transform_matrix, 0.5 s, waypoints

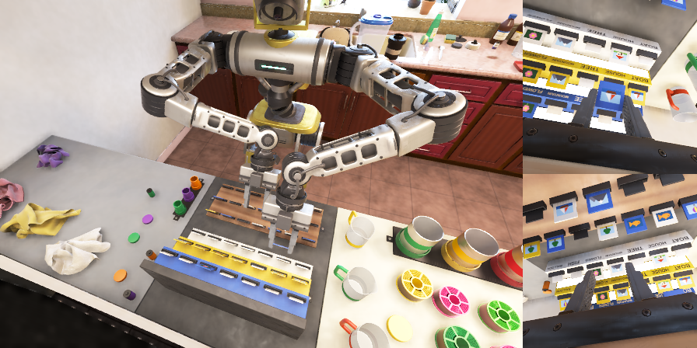R 413 36 109, 54 0 -84, 1 100 0, 46. L 524 146 146, 46 0 -89, 0 100 0, 38. Base. Camera 768 196 714, -60 -23 -76, -32 95 -3
right matrix: -0.844 0.005 0.536 0.413 0.005 1.000 -0.003 0.036 -0.536 0.000 -0.844 0.109; gripper: 0.046
left matrix: -0.888 0.004 0.460 0.524 0.003 1.000 -0.003 0.146 -0.460 -0.001 -0.888 0.146; gripper: 0.038
base: 0.000 0.000 0.000

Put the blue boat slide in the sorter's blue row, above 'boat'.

right matrix: -0.840 0.005 0.543 0.420 0.005 1.000 -0.002 0.097 -0.543 0.001 -0.840 0.034
left matrix: -0.884 0.003 0.467 0.614 0.005 1.000 0.004 0.205 -0.467 0.006 -0.884 0.169; gripper: 0.034
